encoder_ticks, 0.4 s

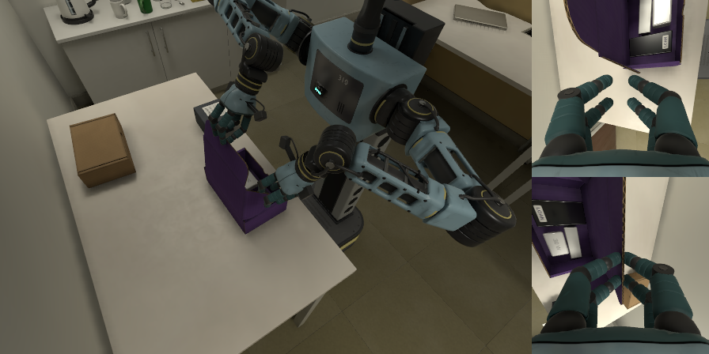R joints 125 19 -99 104 91 -80 82, 480 4 1084, 53 3 -85, 85 4 53, 0, tips 19 -5 130, 19 8 131, -19 8 131, -19 -5 130. L joints 91 71 -71 124 97 -77 49, 452 192 1037, 35 -35 -87, -93 1 -37, 20, tips 18 18 131, 19 -18 131, -19 -18 131, -19 18 131. Torso joints 638. Base. Camera 680 494 1618, -34 -49 -80, -85 53 3
3472,2267,926,3235,3083,1134,2984,0,19,-5,130,19,8,131,-19,8,131,-19,-5,130,3082,2860,1245,3458,3153,1166,2609,20,18,18,131,19,-18,131,-19,-18,131,-19,18,131,638,0,0,2048

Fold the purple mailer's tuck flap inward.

3494,2274,874,3420,2921,1161,3190,0,19,14,119,19,-21,112,-19,-23,111,-19,22,113,3080,2855,1243,3450,3151,1166,2606,19,18,18,131,19,-18,131,-19,-18,131,-19,18,131,638,0,0,2048
